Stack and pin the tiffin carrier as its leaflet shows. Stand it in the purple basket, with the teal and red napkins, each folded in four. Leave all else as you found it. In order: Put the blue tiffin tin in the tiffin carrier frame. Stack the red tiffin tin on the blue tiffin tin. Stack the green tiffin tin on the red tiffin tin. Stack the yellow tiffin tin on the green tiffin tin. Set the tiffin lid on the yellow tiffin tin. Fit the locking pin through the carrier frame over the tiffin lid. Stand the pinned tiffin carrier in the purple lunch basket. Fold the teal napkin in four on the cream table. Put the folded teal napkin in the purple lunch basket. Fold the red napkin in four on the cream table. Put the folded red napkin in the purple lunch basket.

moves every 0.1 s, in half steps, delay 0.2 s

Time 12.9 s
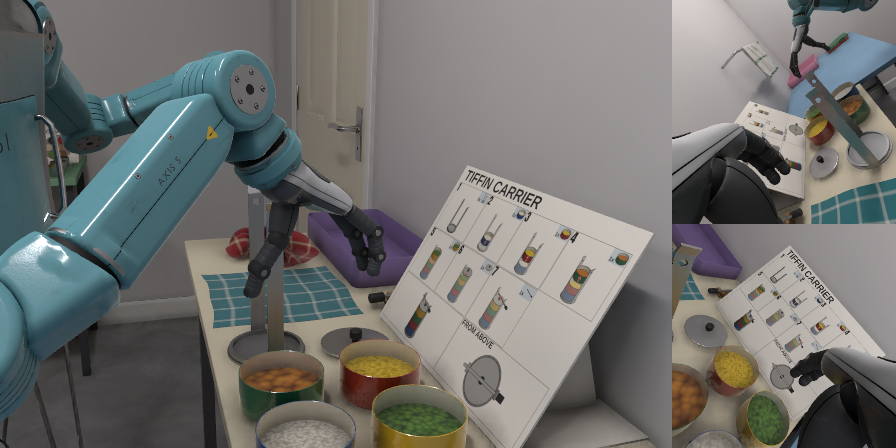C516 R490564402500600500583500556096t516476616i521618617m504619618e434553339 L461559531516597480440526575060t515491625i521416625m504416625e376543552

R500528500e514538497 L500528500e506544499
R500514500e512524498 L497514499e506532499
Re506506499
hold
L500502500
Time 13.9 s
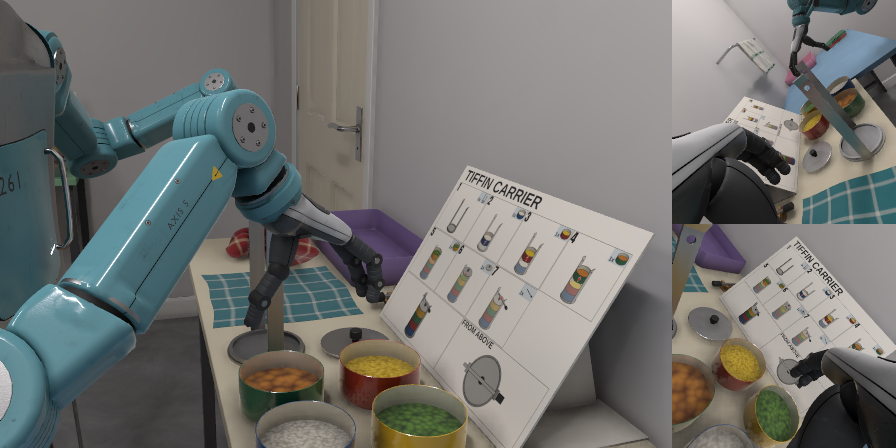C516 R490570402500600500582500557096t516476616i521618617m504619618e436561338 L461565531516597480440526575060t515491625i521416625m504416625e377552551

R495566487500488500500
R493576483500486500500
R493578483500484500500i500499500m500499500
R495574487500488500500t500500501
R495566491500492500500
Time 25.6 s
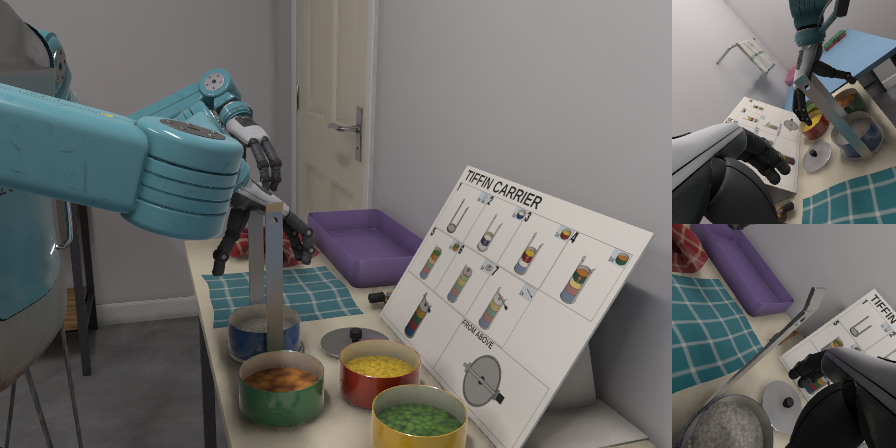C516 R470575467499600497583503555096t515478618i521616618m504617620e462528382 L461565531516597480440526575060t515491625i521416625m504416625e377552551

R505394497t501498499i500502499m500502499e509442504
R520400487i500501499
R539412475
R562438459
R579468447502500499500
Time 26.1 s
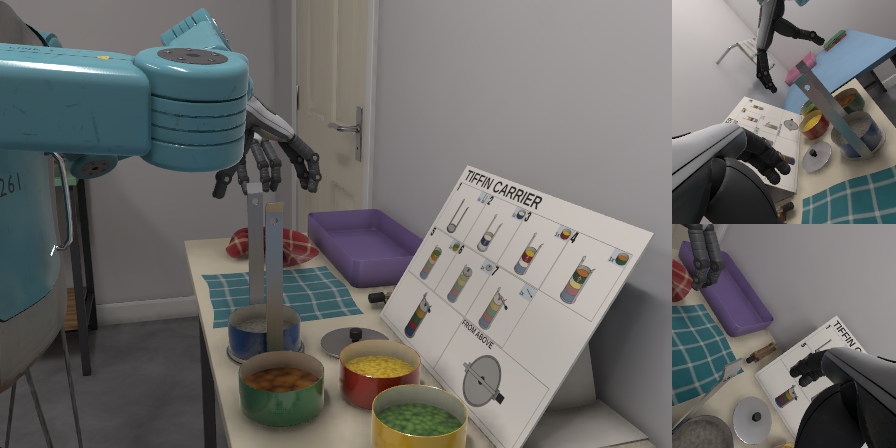C516 R473550465499600496583503555096t515476616i522617617m504618619e464516382 L461565531516597480440526575060t515491625i521416625m504416625e377552552

R587496443
R586520444503500501500
R575546449
R564568455502500499500e495534455
R552584466e492540463
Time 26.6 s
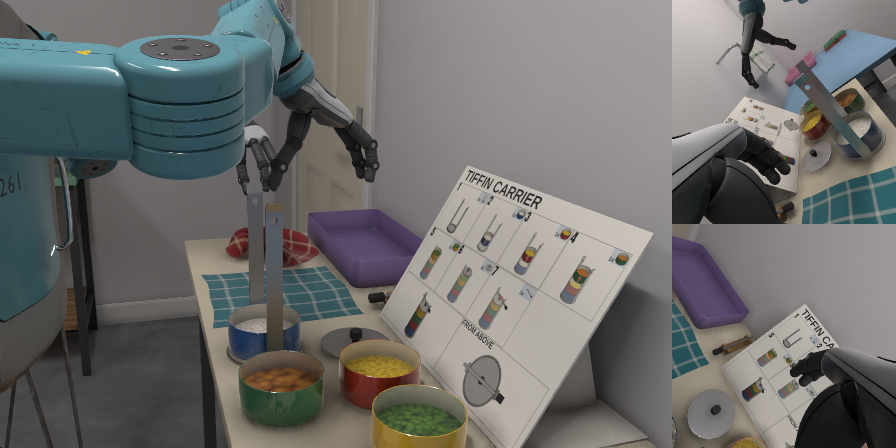C516 R495548450499600498583502556096t515476616i522618617m504618619e465516366 L461565531516597480440526575060t515491625i521416625m504416625e377552552

R541594471e491548473
R535600477502500499500e490552481
R532598479e487550484
R530594480e487546489
R526586482502502499500e487540493
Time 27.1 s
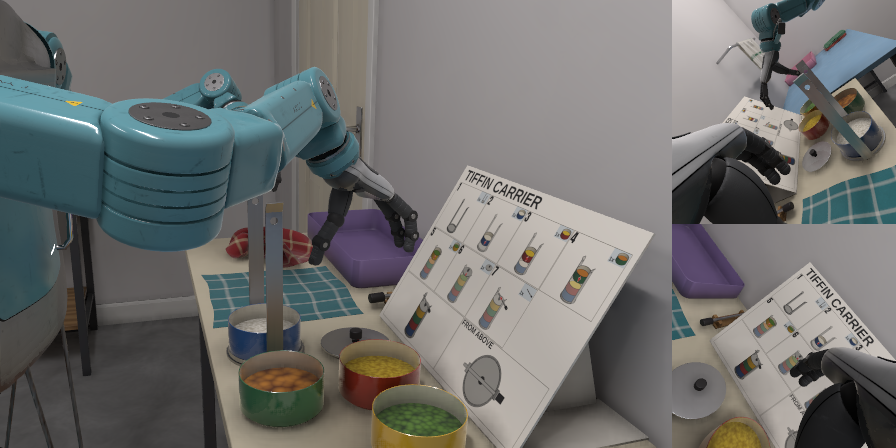C516 R507573442499600499583501556096t515476616i522618617m504618619e463528360 L461565531516597480440526575060t515491625i521416625m504416625e377552551

R521564484
R513542491501500497500
R506520495
R502506499
hold
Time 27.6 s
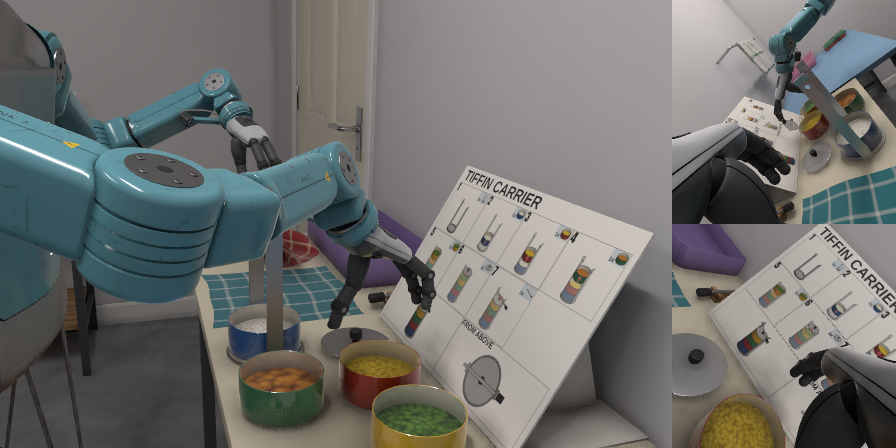C516 R511588439500600500583500555096t515476616i522618617m504618619e461535359 L461565531516597480440526576060t515491625i521416625m504416625e377552552

hold
R500514500500488500500
R502532499500478500500t500501500m501499500
R501546497500476500500
R500550500501480502500t500502501i500498501m500498501
R500552500t500503502m500498501
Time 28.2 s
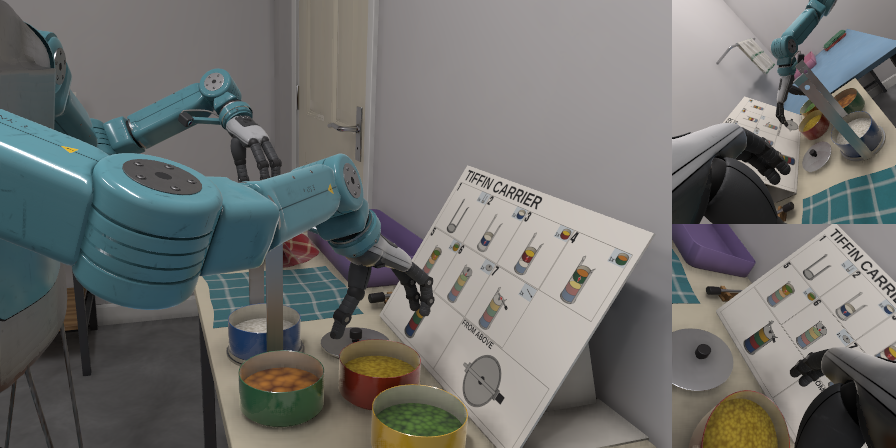C516 R512591439500600500578500562096t515476616i522618617m504618619e460536359 L461565531516597480440526575060t515491625i521416625m504416625e377552552

R500552500500496500500t500500501m500498501
R500544500t500503501
R498534501t500509503i499494502m500496501
R500518500t500501500i500501500m499500500
Rt500504502i500498501m500498501
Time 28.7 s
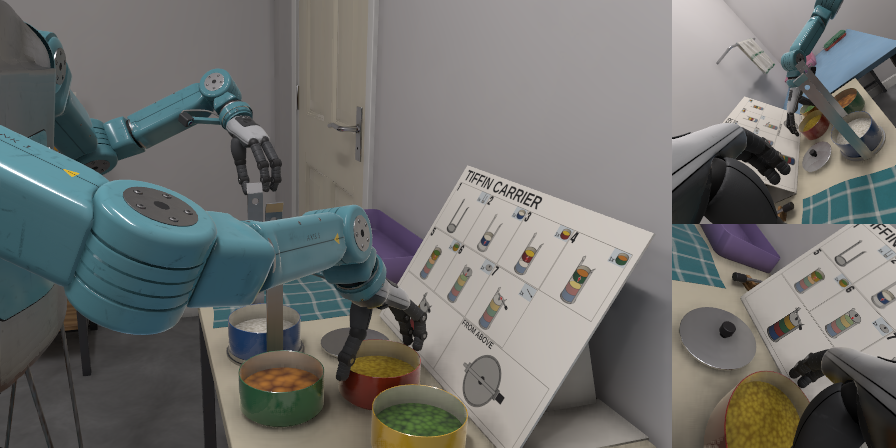C516 R512605439500600500572500569096t515479618i521616618m504616620e458543361 L461565531516597480440526575060t515491625i521416625m504416625e377552551

Rt500510503i500494502m500496501
Rt500499500i500497502m500498502
Rt500495499m500497503
Rt500491497i500506498
Rm500495503
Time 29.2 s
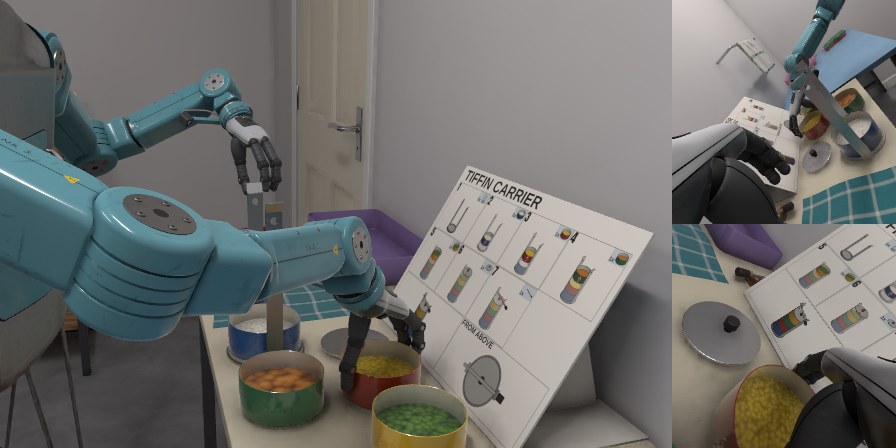C516 R512606439500600500572500569096t515487621i521610620m504612621e457543361 L461565531516597480440526575060t515491625i521416625m504416625e377552551

Ri500504498m500495502
Rm500495502
Rt500507503i500495502m500498500
Rt500518505i500488504m500495500
Rt500528507i499482506m500491501
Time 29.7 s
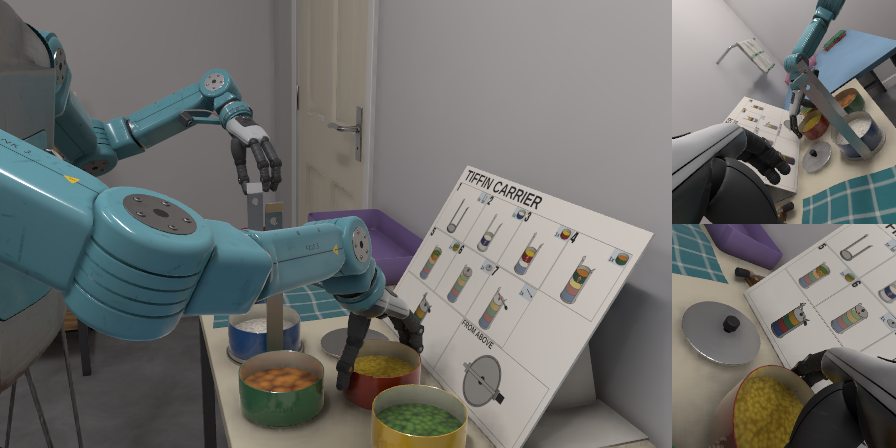C516 R512606439500600500572500569096t515479618i521617618m504607625e457543361 L461565531516597480440526575060t515491625i521416625m504416625e377552552

Rt500526504i499484504m500490501
Rm500489501
Rm501488501
hold
hold
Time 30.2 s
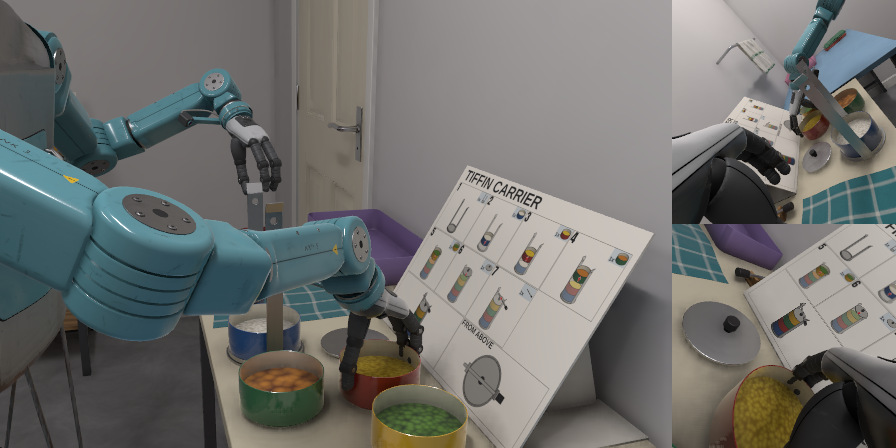C516 R512606439500600500572500569096t515489622i521607621m504606625e457543361 L461565531516597480440526575060t515491625i521416625m504416625e377552551

R500480500
R500454500e510474488
R497422504e517460484
R490402507500502500500e517454484
R484392513500504500500e515452490
R479390516500504500500e515450494
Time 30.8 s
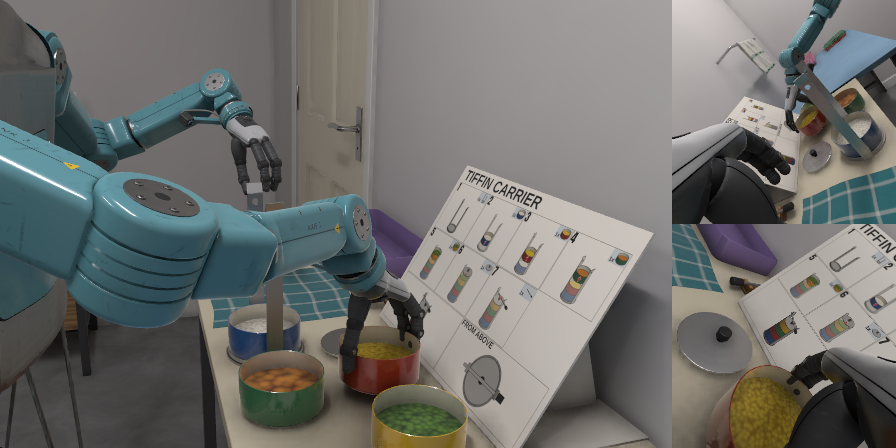C516 R511595439500600500572500569096t515489622i521607621m504606625e460536358 L461565531516597480440526575060t515491625i521416625m504416625e377552552

R474392518500504500500e514450502
R474392520500504500500e514450506
R473390521500504500500e513448511
R473392521501504502500e511446517
R471392522500504500500e508442520
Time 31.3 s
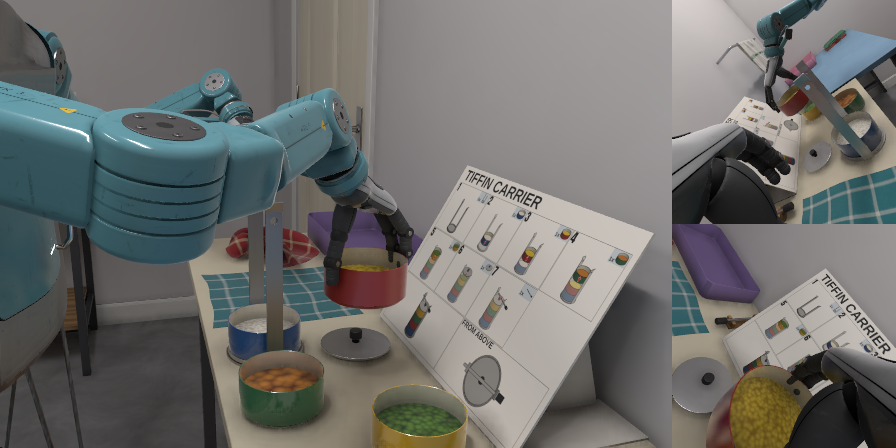C516 R505566443500600500575500566096t515489622i521607621m504606625e464523358 L461565531516597480440526575060t515491625i521416625m504416625e377552552

R466396522498504501500e507442526
R456408532500506500500e506446533
R441426542500508500500
R426458552500508500500
R416488560500508500500
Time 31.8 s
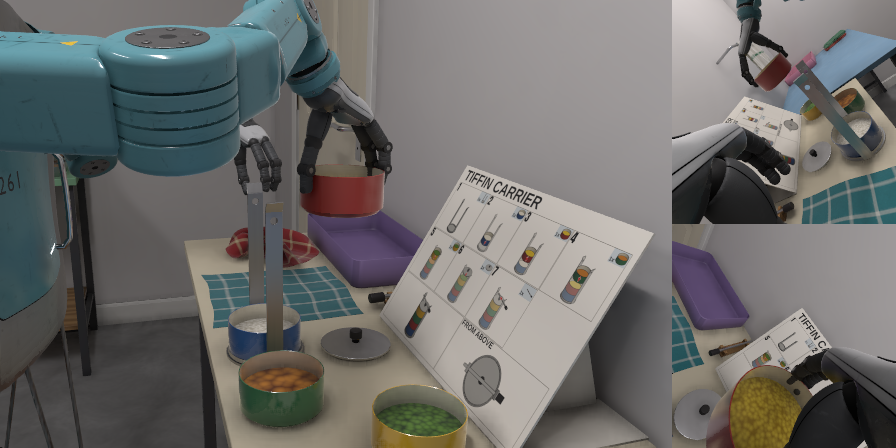C516 R497542449500600500578500563096t515489622i521607621m504606625e465511364 L461565531516597480440526575060t515491625i521416625m504416625e377552551

R414510561500508500500
R422516554500506500500
R440512541500504500500
R460508528501504502500
R481504512
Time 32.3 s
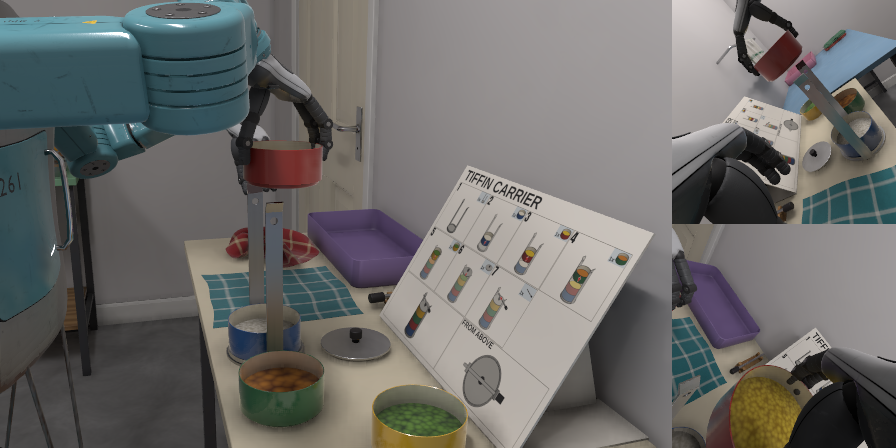C516 R474539466500600500582500557096t515489622i521607621m504606625e464507382 L461565531516597480440526575060t515491625i521416625m504416625e377552552

hold
R500498500
hold
hold
hold
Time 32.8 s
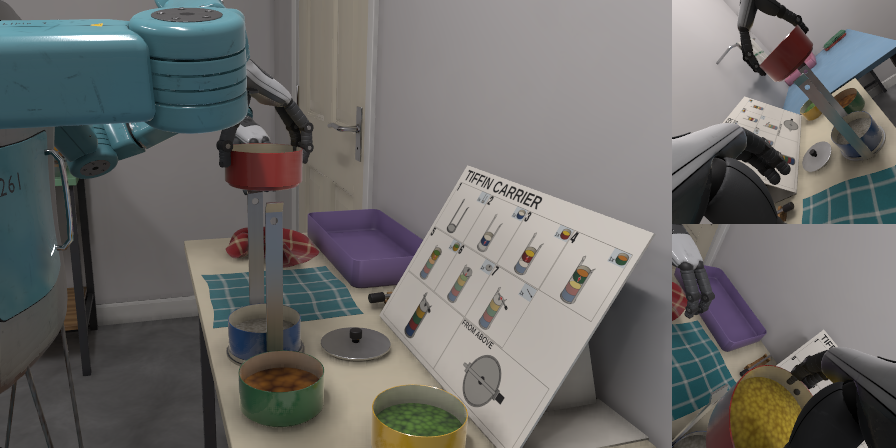C516 R471540468500600500583500556096t515489622i521607621m504606625e464508384 L461565531516597480440526575060t515491625i521416625m504416625e377552552

R498518496502500499500
R497540495504500498500e503520485
R497556495504500498500e502528483
R501562497e501534488
R500576500e499542494
R500588500e497548495
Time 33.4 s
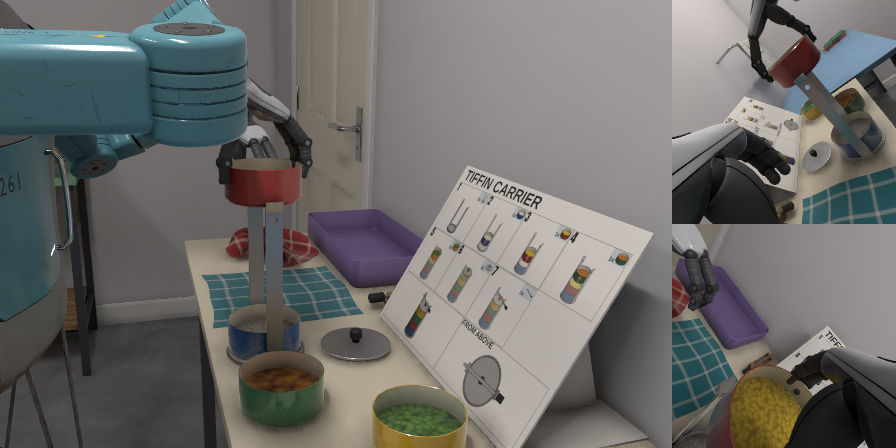C516 R470547467501600502583498556096t515489622i521607621m504606625e464511381 L461565531516597480440526575060t515491625i521416625m504416625e377552552

R500594500t499521503m501488501e495552494
R499596498e491554496
R500596500e489552497
R500592500e489550497
R500576500e490540498
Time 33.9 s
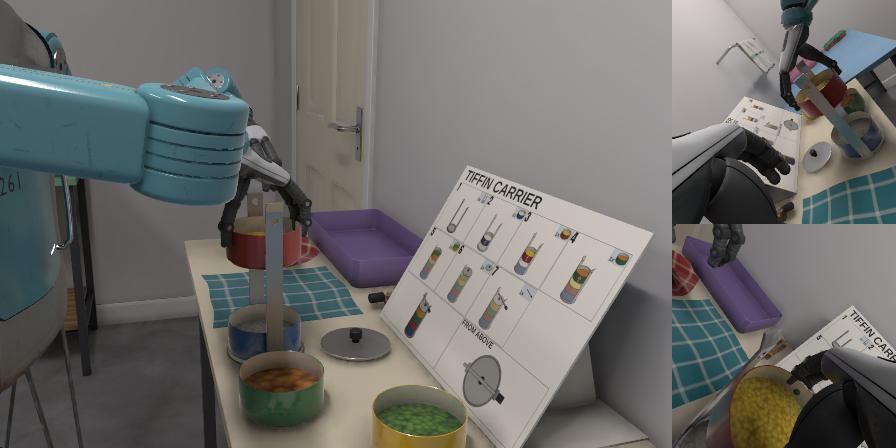C516 R470571467501600502583498556096t515489622i521607621m504606625e463524380 L461565531516597480440526576060t515491625i521416625m504416625e377552552

R500556500e491530500
R500536500e493520499
R499526498e496514500
R500522500e496512500
R500520500e496510500
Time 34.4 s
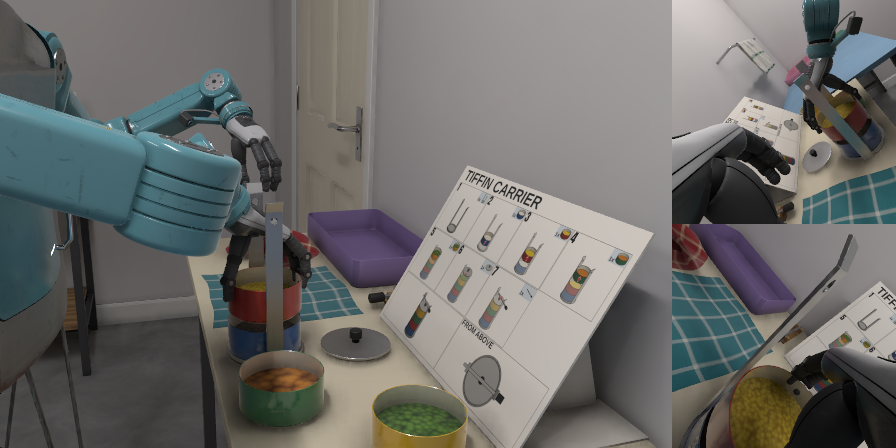C516 R470590467501600502583498556096t515489622i521607621m504606625e460535380 L461565531516597480440526575060t515491625i521416625m504416625e377552552

R500512500e498506501
Re500502500
hold
hold
R497506499t500510502i500495502m500494501
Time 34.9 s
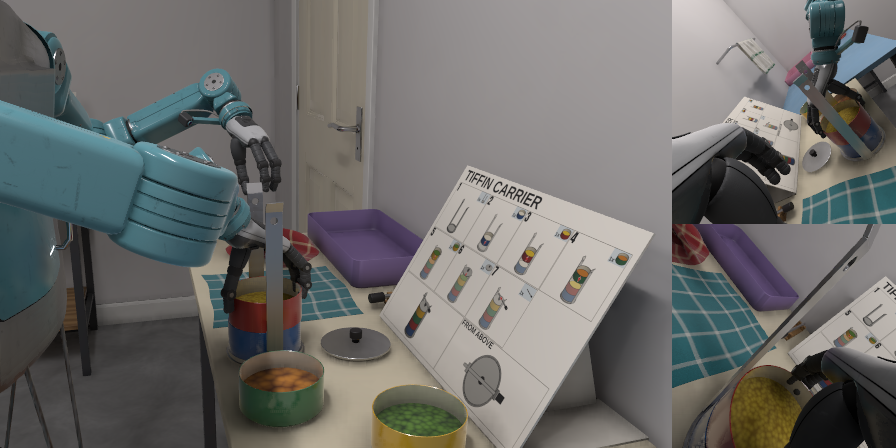C516 R471593467501600503583497555096t515489622i521607621m504606625e460536380 L461565531516597480440526575060t515491625i521416625m504416625e377552551

Rt500501500i500500501m500500501
Rt500499499i500501499m500501500
Rt500498499i500501499m500501500
Rt500498499i500501498m500502499
Rt500498499
R500500500i500501499
hold
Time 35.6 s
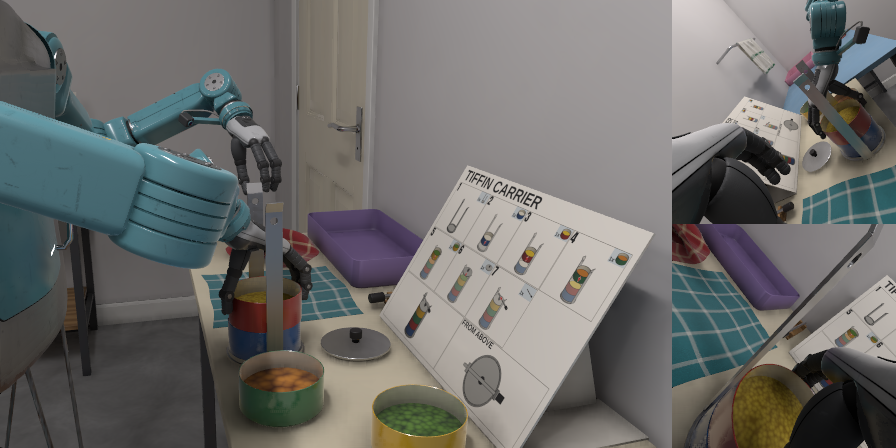C516 R470594467501600502583498555096t514485620i521610619m503609624e460537380 L461565531516597480440526575060t515491625i521416625m504416625e377552552

hold
R500478500t500498499i500503499m500505497
R500456500t500495498i500505498m501507495
R502430499t501494498i500505499
R502412499t499494498m500504497e515450499
R501402497t498496499e515442499
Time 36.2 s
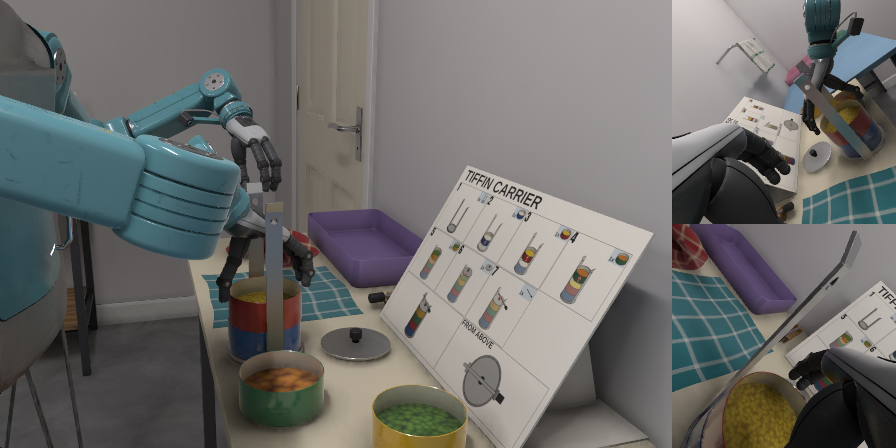C516 R470588467501600502583498556096t515482619i521614618m504614620e461535380 L461565531516597480440526575060t515491625i521416625m504416625e377552552

R502398490t498497499i500501500m500502499e514442493
R507406469t499498499i500501499e513448473
R512422446498500501500
R518456423t501499499
R522490409498500501500t502500500
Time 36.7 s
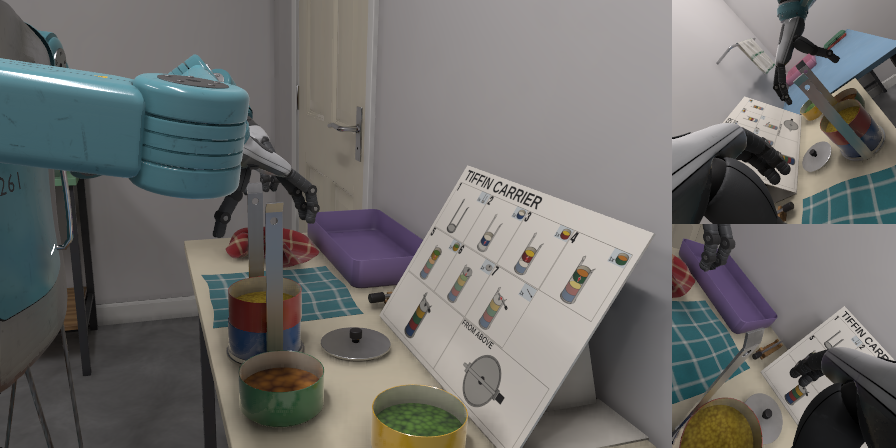C516 R472560461501600502583498555096t513476617i521617617m504618618e465519374 L461565531516597480440526575060t515491625i521416625m504416625e377552551

R522528409t502500500
R520554417496500502500
R517574433e482532431
R512586446e479536443
R509588457e479540455
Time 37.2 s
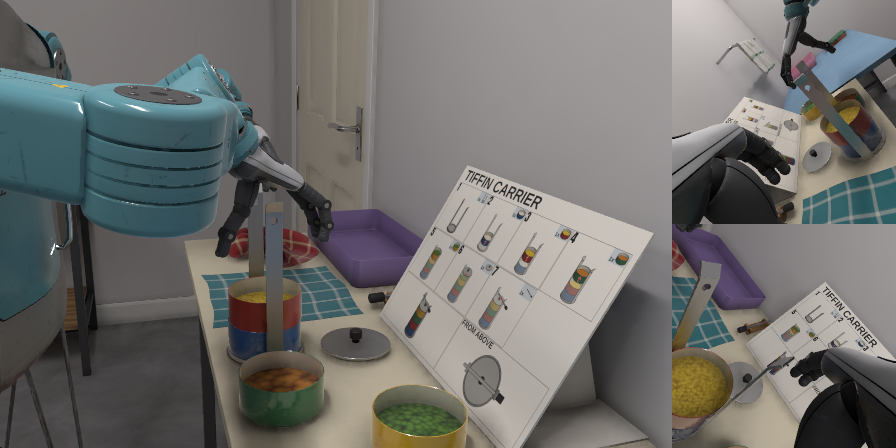C516 R477569439500600501583499556096t515476617i521617617m504618618e462523351 L461565531516597480440526575060t515491625i521416625m504416625e377552551

R507582462
R506562472
R504540482
R503520492
R501506497498500501500
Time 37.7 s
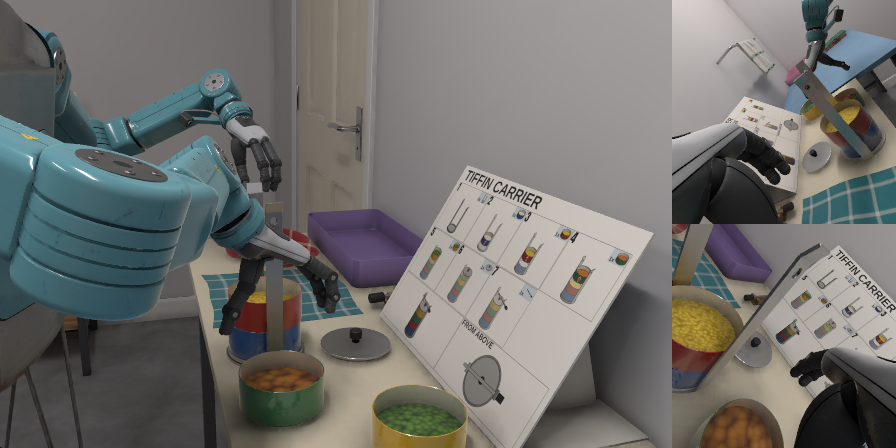C516 R479587430500600500583500556096t515476617i521617617m504618618e457532343 L461565531516597480440526575060t515491625i521416625m504416625e377552551

hold
hold
R502516499
R502534499i500501499
R502548499i500500501
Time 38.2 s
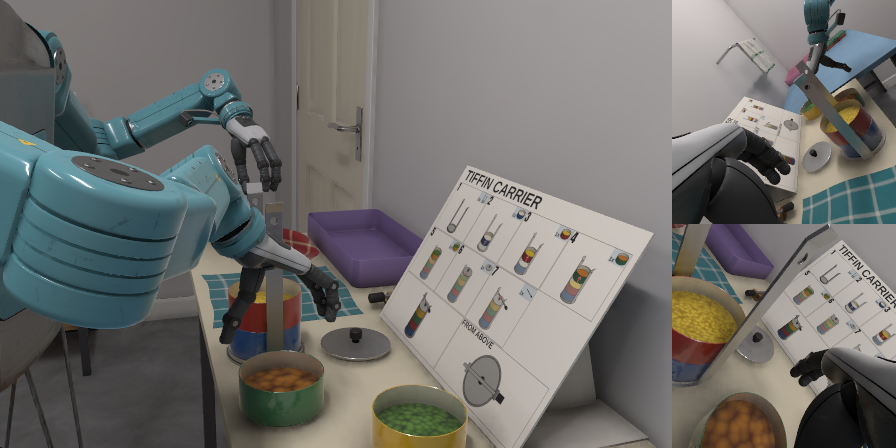C516 R479589430500600500583500556096t515476617i521617617m504618618e457533343 L461565531516597480440526575060t515491625i521416625m504416625e377552551

R502552499t500502501i500499501m500498501
R501554497t500504501i500499500m500499500e492522502
R500550500t500510504i500495501m500497501
R500540500t500501501i500500501m500501500
R500530500t500505502i500496502m500498501
